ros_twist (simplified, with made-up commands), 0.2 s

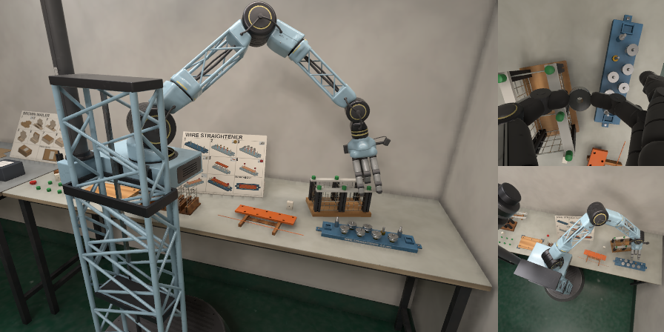R 479 -669 190, 6 -25 -97, -97 -23 0, 28, tips 0 -28 158, 30 95 176, 0 23 160, -30 94 176. Base. Camera -694 -687 653, 85 38 -36, 41 -91 2

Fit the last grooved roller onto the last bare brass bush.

twist: {linear: {x: -0.157, y: -0.170, z: -0.073}, angular: {x: -0.03, y: -0.01, z: -0.34}}
gripper: {position: 0.013}
thumb: {thumb_x: 0.000, thumb_y: 0.000, thumb_z: 0.000}
index: {index_x: 0.000, index_y: 0.000, index_z: 0.000}
middle: {middle_x: 0.000, middle_y: 0.000, middle_z: 0.000}
ring: {ring_x: 0.000, ring_y: 0.000, ring_z: 0.000}
cmd_vel: {linear: {x: 0.000, y: 0.000}, angular: {z: 0.00}}
